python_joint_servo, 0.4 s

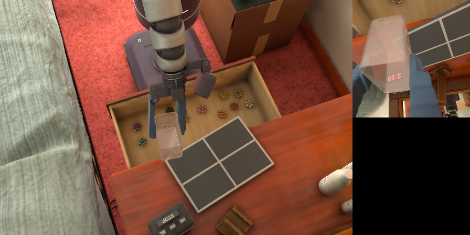R joints 3 11 19 23 -49 8 15, 676 -186 323, 50 -8 -86, 13 99 -2, 73. Torso joints 149. Camera 1045 -329 1364, -36 13 -92, 33 94 0
arm.servo_j([0.044, 0.193, 0.326, 0.405, -0.855, 0.142, 0.261])
arm.gripper.move(0.073)
torso.move(0.149)

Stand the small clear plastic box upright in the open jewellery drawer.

arm.servo_j([0.153, 0.152, 0.183, 0.506, -0.843, 0.065, 0.428])
arm.gripper.move(0.067)
